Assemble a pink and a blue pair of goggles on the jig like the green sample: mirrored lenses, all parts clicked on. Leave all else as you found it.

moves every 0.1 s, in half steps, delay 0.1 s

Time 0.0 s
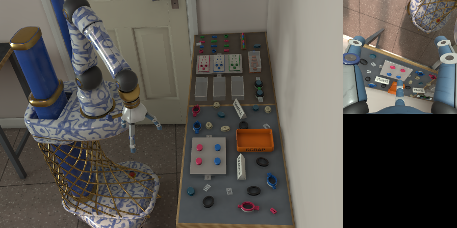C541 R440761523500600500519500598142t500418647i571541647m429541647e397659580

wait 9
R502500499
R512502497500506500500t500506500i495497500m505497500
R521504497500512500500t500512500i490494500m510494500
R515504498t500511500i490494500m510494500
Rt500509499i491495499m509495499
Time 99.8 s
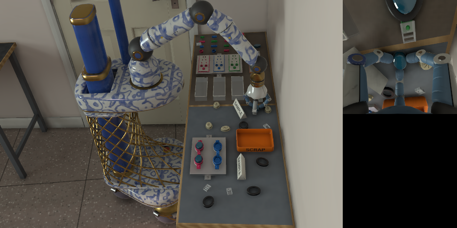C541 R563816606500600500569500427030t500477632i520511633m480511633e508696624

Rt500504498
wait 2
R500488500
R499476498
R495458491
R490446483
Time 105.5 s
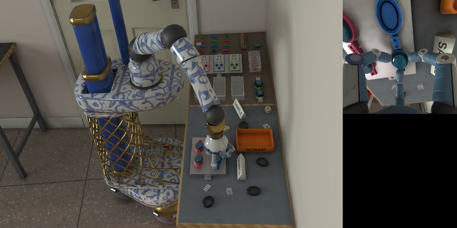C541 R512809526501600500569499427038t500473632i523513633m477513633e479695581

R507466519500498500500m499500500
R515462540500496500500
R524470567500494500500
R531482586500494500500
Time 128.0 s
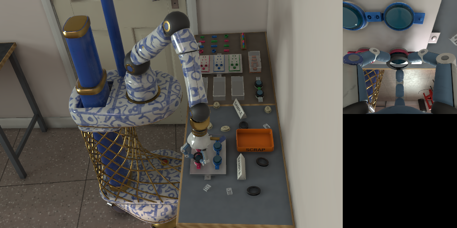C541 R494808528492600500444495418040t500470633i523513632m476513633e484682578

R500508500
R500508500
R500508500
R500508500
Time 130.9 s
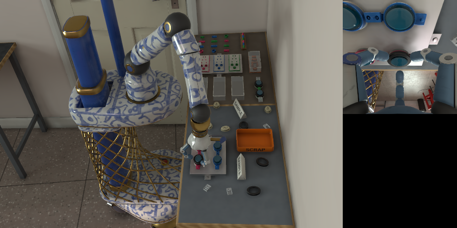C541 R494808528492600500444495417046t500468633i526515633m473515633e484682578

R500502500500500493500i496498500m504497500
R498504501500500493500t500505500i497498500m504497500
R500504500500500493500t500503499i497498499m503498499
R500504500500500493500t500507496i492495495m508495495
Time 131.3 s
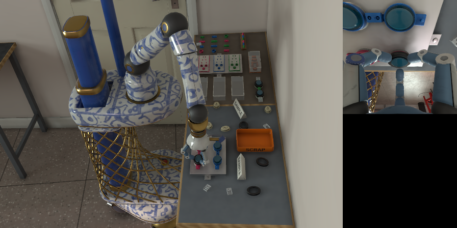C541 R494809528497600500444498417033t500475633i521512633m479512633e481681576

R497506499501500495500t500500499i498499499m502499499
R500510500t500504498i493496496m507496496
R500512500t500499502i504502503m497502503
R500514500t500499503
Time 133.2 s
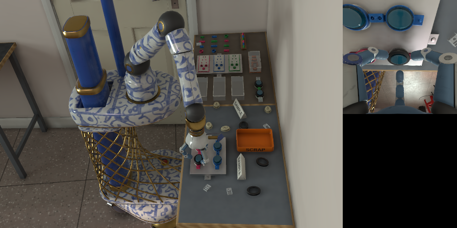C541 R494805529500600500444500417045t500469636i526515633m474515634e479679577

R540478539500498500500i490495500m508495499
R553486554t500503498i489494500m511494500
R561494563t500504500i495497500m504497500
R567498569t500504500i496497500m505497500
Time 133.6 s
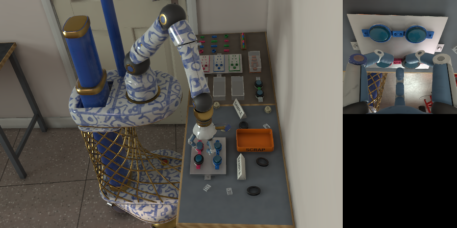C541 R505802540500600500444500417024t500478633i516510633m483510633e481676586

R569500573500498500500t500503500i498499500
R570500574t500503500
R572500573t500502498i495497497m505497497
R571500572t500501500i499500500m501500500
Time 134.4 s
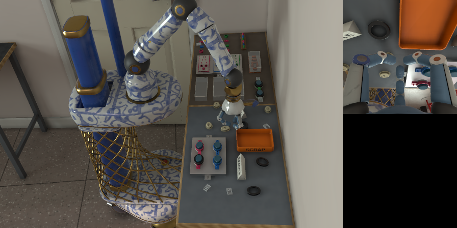C541 R536803572499600499446499416017t500483633i514508633m486508633e493680607

R545512543
R530512531
R517510518
hold
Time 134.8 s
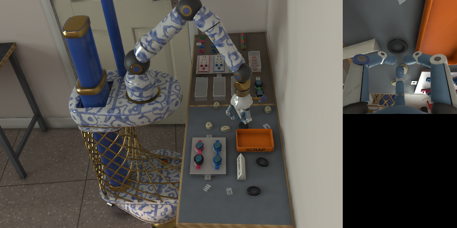C541 R544805579499600500446499416017t500484633i514508633m486508633e497684610

hold
hold
hold
R504510500
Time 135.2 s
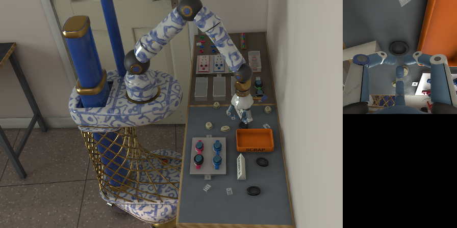C541 R544805579500600500446500416017t500484633i514508633m486508633e497684610

R510520501500504500500
R512528500500506500500
R509530499
R504530500500502500500
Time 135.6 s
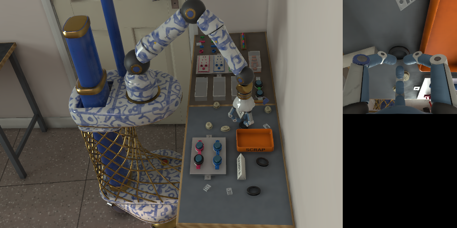C541 R546811579499600500443500418017t500484633i514508633m486508633e500688610

R503528501499502498500
R503520501
R501512502
R509506507
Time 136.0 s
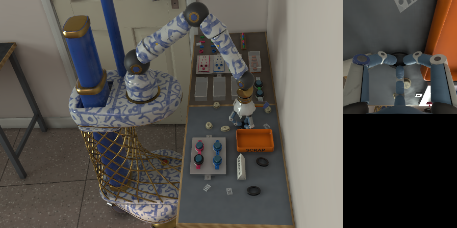C541 R546815579500600499443500418017t500484632i514508632m486508632e502690609

R515506514
R524506521t500499501
R525504522
R524504521t500498502i502500502
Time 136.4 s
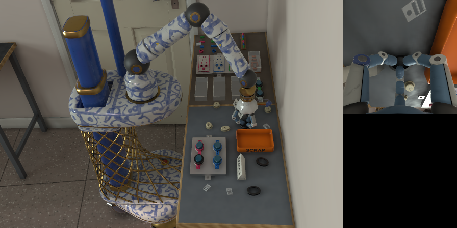C541 R550815582500600499443500418015t500485631i513508631m486508632e503692611

R520502518t500497502
R511496510t500499501
R502490503t500497500i506502503m498501500
R497480502t500492500i511506502m493504500
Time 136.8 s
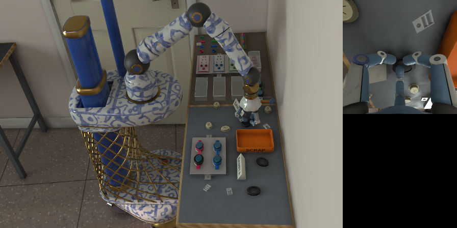C541 R553814585500600499443500418019t500482633i515508633m485508633e504693614

R493472500t500487501i512508500m488507500
R486468499t500487501i511507500m488507501
R482466501
R488474500
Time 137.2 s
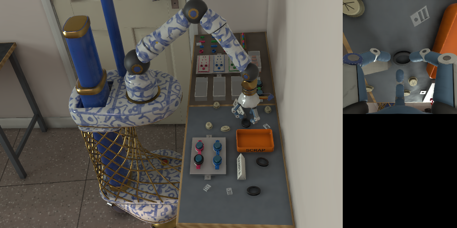C541 R551808585500600499443500418047t500468634i528516634m473515633e500688615

R497486499t500499500
R500494500
R500498500
hold
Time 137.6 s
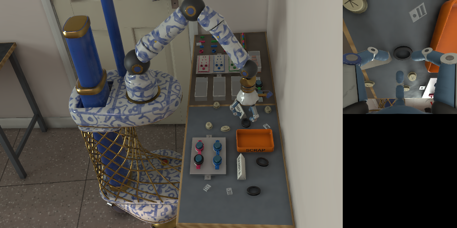C541 R550806585500600499443500418050t500467634i529517634m472516633e499686615

hold
R498510497500496500500
R497522490502490499500
R496532489503488501500
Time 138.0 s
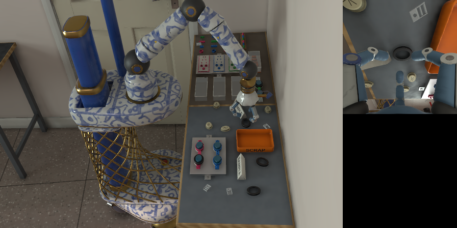C541 R550808584500600500446500416050t500467634i529517634m472516633e500688613

R497534490500490500500
R499532494500494500500
R499530498500496500500
R500522500
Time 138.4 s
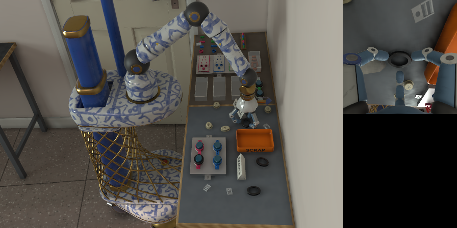C541 R549816583500600500450500413050t500467634i529517634m472516633e503692611

R497514499
R497508499
Rt500503499i497498499m502499499
Rt500505500i495497500m504498500
Rt500505500
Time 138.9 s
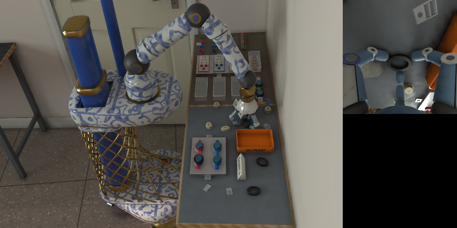C541 R549817583500600500451500413049t500467633i529516633m472516633e504692610

Rt500503500i496498500m504498500
Rt500497501i499500500m501500500
Rt500499500i497499499m503498499
Ri496498499m504498499
Rt500502499i495498499m505497499
hold
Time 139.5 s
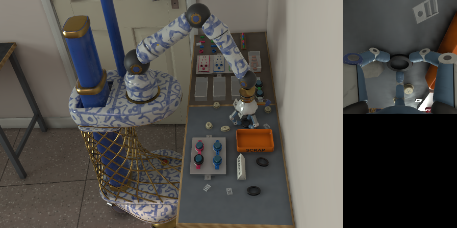C541 R549817583500600500451500413042t500470632i525514632m475514632e504692610

hold
R500492500
R500476500
R495458496500502500500
R486446488
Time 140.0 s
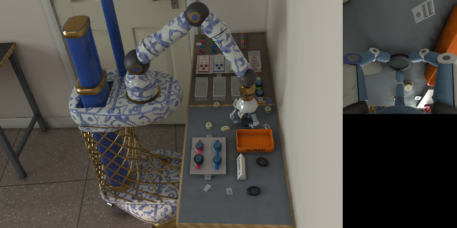C541 R549812583500600500450500413041t500470632i524514632m475514633e501689611

R471446471500504500500
R453452453
R440468443501504502500
R431484436501504502500
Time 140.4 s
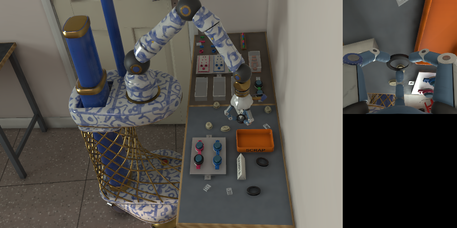C541 R541803575501600500448500414041t500470632i524514632m475514633e495683609

R429496433500504500500
R428500431498506501500
R429500433
R431502436501504502500i497497499
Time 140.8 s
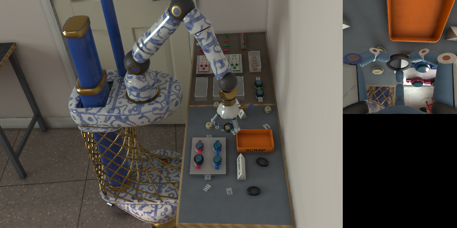C541 R524802559500600500445500416041t500470632i524514632m475514633e488677599

R439504441501504502500
R451504453500504500500
R463506466498504501500
R475506478498504501500
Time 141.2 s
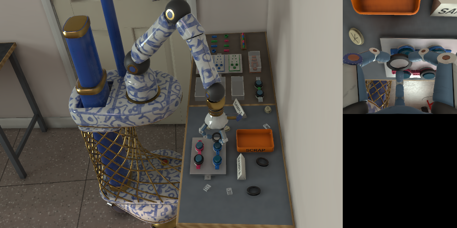C541 R513803548500600500443500418041t500470632i525512633m476513633e485677591

R488504488
hold
hold
hold
R508504498
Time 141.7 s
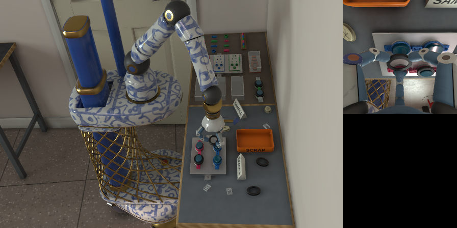C541 R511803547500600500442500419041t500470632i525512633m476513633e485677590

R513510495499502503500
R514516496
R514518496499502503500
R510516497t500502500i496499498m503497498
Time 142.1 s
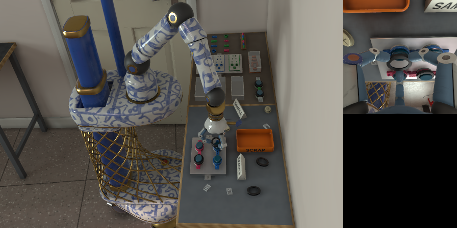C541 R514806546498600499441498420041t500470632i525512633m476513633e488680590

R506514499498500501500
R502510499
R500508500
R500508500
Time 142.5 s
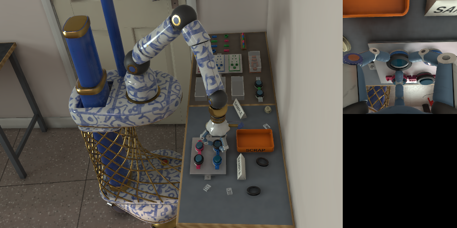C541 R515809545498600499441498420041t500470633i524513632m475512632e490682589

R500508500
R500508500
R500506500
R500504500
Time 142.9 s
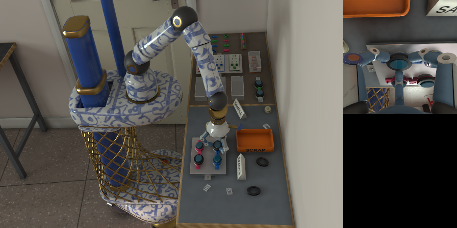C541 R515811545498600499441498419041t500470633i524513632m475512632e491683589

R500504500
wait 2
Rt500502499i498498499
Rt500501500i499499500m501499500
Rt500499500i500501500m499500500
Rt500498500i501501500m499501500
Rt500498500i502501500m498501500
Rt500498500
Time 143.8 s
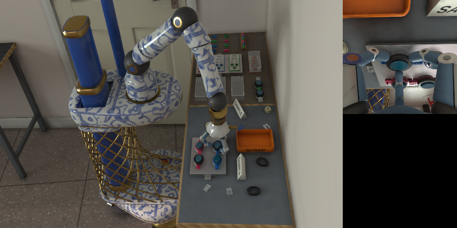C541 R515811545498600499441498420045t500468633i526514632m473513632e491683589

R500498500t500499500i501501500
R500490500i501501500m499501500
R500484500t500501500i501501500
R500486500i501501500m500502500
R500490500t500503500i497499500m503500500
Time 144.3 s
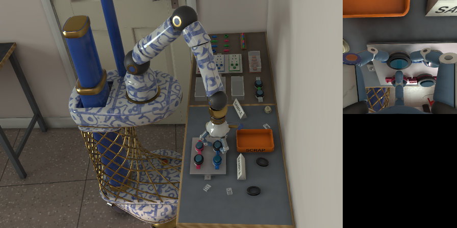C541 R515809545498600499441498420047t500467633i527515632m472514633e490682589

Rt500505500i496498500m505499500
R500500500502500499500t500504500i496498500
R500502500501500497500t500503500i496498500m504498500
R499502498501500497500i499500500m501499500
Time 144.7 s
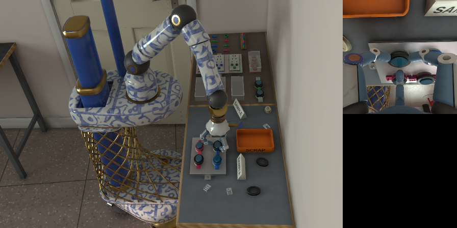C541 R515808545498600499441498420039t500472633i524513632m476514633e490682589

Rt500505498i495498497m505497497
R500502500502500499500t500502500i498499500m502499500
R500508500t500502499i496498499m504498499
R500512500t500506497i491495496m509495496
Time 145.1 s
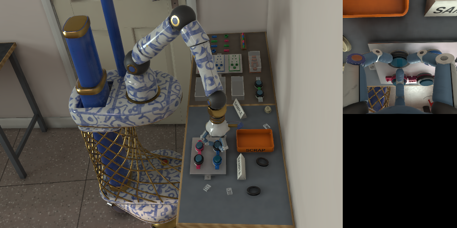C541 R515809545499600500441500419032t500476632i520512631m480512631e489682588

R500512500t500500501i499500500m501499500
R498516501t500505499i494497498m506496498
R498518501t500508497i490494494m511494494
R500520500500500500500i490494495m510494495
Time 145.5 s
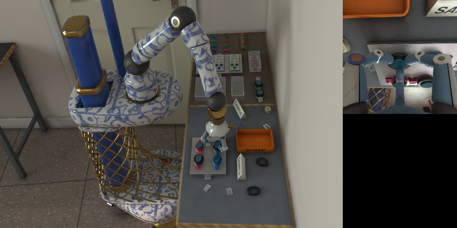C541 R515810545500600500441500420026t500477630i517510630m483510629e490682587

Rt500506498i492495496m508495496
Rt500505499i494496498m506496498
Rt500504500i495497499m505497499
Rt500503500i496498499
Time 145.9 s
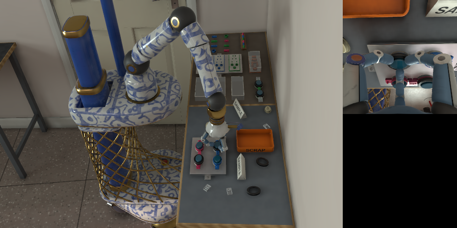C541 R515810545501600500441500420026t500478629i517510629m483510629e489682587

R500516500t500502501i497498500m503498500
R500510500t500501500i499499500m501499500
R500500500t500499500i501500500m499500500
R500492500i501501500m499501500
R500484500i500501500m500501500
R498478501500492500500t500496501i505503501m496503501
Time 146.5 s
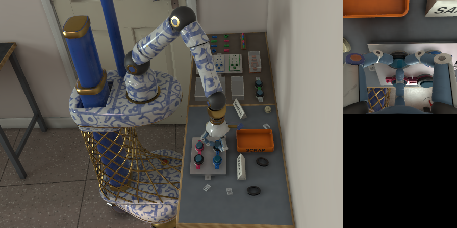C541 R515808545500600500441500420027t500477629i518510629m482511629e489681588

R501476497500482500500t500491504i510505504m491505504
R508474481500474500500i510505504m491505504
R515476467498468501500i507504503m493503503
R520484460498464501500t500498501m496502501
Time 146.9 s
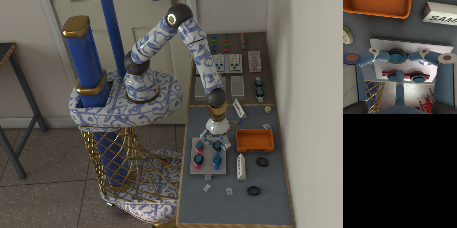C541 R516804543500600500453500412045t500469633i526515633m474515633e487679588

R523490456500464500500m498501501
R523494453500464500500
R523498453498464501500
R522500454497464499500
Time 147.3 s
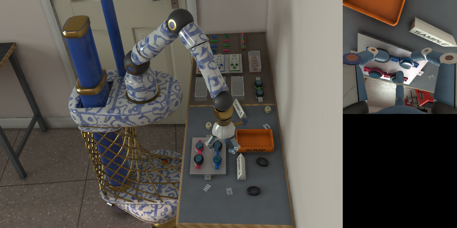C541 R521801532499600499483499401049t500467634i528516633m472516634e488683582

R522500454499464498500
R522498454499464498500
R524500455499464498500
R523500453497464499500
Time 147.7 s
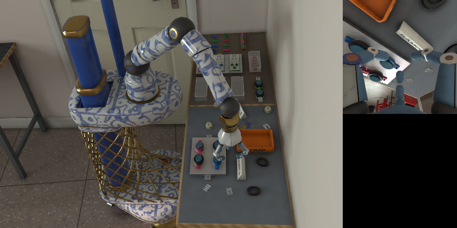C541 R526801522500600498511498401049t500467634i528516633m472516634e488688574

R522500454497466499500
R522500454499464498500
R524500455499464498500
R523500453497464499500
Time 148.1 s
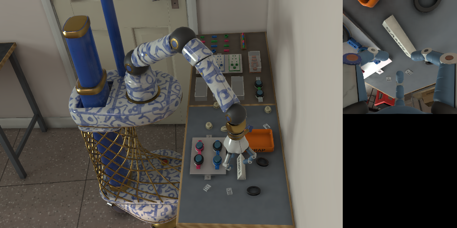C541 R531801511501600497538497407049t500467634i528516633m472516634e488695567

R523500456499464498500
R522502454499464498500
R522502454499466498500
R523504453499466498500
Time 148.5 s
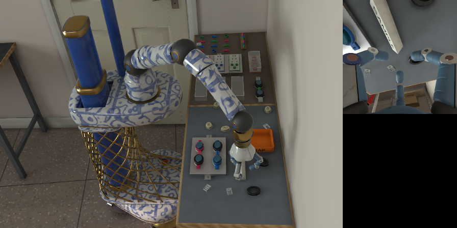C541 R536801503502600497559496419049t500467634i528516633m472516634e489701562

R523506453499464498500
R523510456499464498500
R521512457499464498500
R520516463499470498500
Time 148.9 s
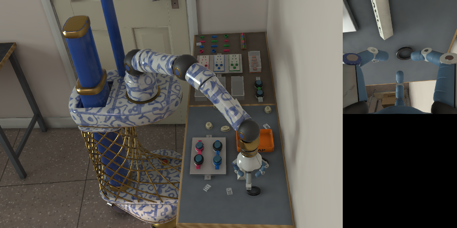C541 R541803492504600498580496441049t500467634i528516633m472516634e489717553

R515516470497478499500
R507510484
R502504496499498498500
hold
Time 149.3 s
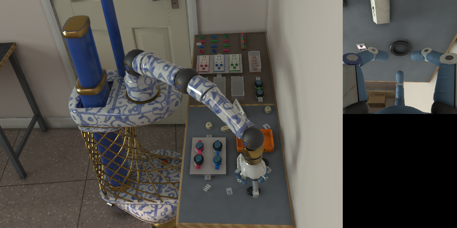C541 R543806488504600497586495449049t500467634i528516633m472516634e489725550

hold
R503510505
R504522511
R504530511500498500500
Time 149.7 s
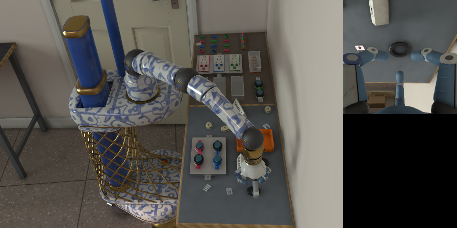C541 R543808489505600497586495449049t500467634i528516633m472516634e490725551

R503532510
R501534506
R500532504
R501522502
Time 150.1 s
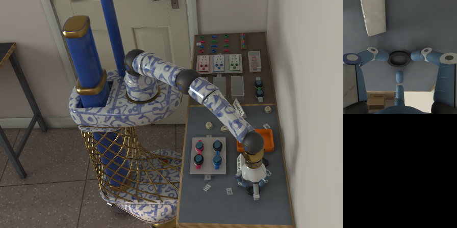C541 R544815490504600497586495449049t500467634i528516633m472516634e491728551

R500512500
R500508500
hold
Rt500505500i496498499m504498499
hold
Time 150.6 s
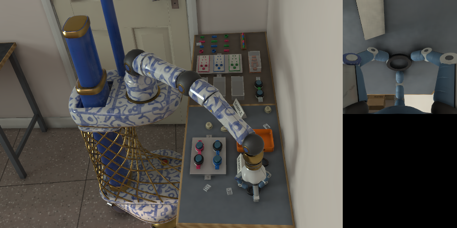C541 R544816490504600497586495449049t500468633i528516633m472516634e491728551

hold
Ri496498500m505497500
Rt500498501i497499499m503498499
Rt500500501i496498498m504497498
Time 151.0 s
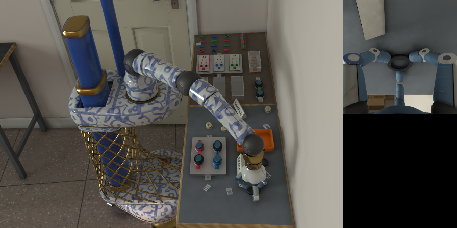C541 R544816490504600497586495449042t500471632i525514633m475515633e491728551

hold
Ri497499498
Ri498499499m503499498
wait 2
R500492500
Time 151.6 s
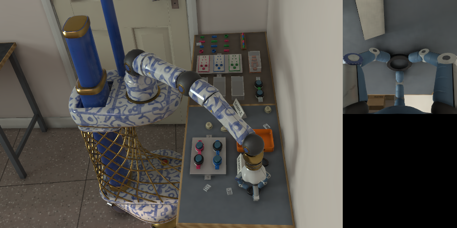C541 R544816490504600497586495449041t500470632i524513632m475514632e491729551

R500478500
R498466501500492500500t500501499
R496458505500484500500m502498499
R490462511500474500500
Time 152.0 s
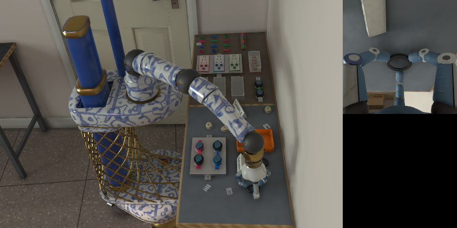C541 R544811491504600498588495453042t500470633i524513632m475514632e490723551

R486464515500468500500
R483470522500466500500
R480476526500464500500i498499499
R477482528502464499500
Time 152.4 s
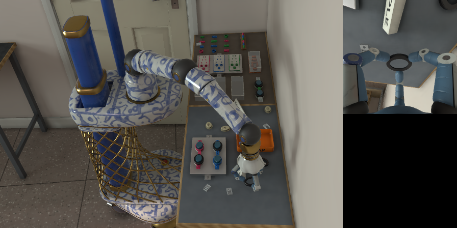C541 R541804495505600498597494475042t500470633i524513632m475514632e487711553

R476486531503466501500t500502499
R475490529501466502500
R475492532500466500500
R475494532500466500500
